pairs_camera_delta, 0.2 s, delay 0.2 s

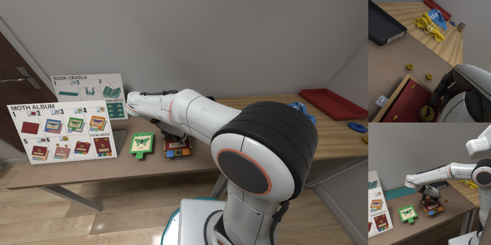R -38 88 668, 0 70 71, 100 -7 7, 21, tips 24 37 154, 24 96 156, 9 62 105, -14 57 94, -31 56 84. Base. Camera 594, 0 -71 -70

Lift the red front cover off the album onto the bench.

position x=+0 y=+5 z=+5 rotation rx=+0.1 ry=-0.1 rz=+0.0 grip=-1 thumb thumb_x=+0 thumb_y=+0 thumb_z=+0 index index_x=+0 index_y=+0 index_z=+0 middle middle_x=+0 middle_y=+0 middle_z=+0 ring ring_x=+0 ring_y=+0 ring_z=+0 little little_x=+1 little_y=+0 little_z=+0 | base forward=+0 left=+0 turn_left=+0.0
